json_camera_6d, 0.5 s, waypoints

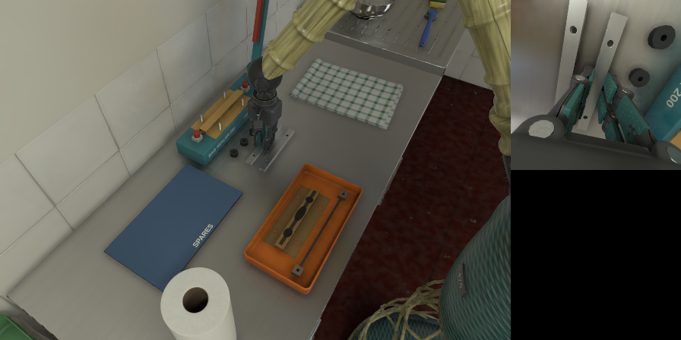R 27 -92 1103, 1 62 79, -85 -40 33, 18. Base. Camera 832, -1 -62 -78
{"arm": {"position": [0.027, -0.092, 1.103], "rotation": [-0.519, 0.676, -0.523, -0.855, -0.401, 0.330], "gripper": 0.018}, "base": [0.000, 0.000, 0.000]}

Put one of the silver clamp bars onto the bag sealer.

{"arm": {"position": [0.019, -0.138, 1.052], "rotation": [-0.519, 0.676, -0.523, -0.855, -0.401, 0.330], "gripper": 0.013}, "base": [0.000, 0.000, 0.000]}
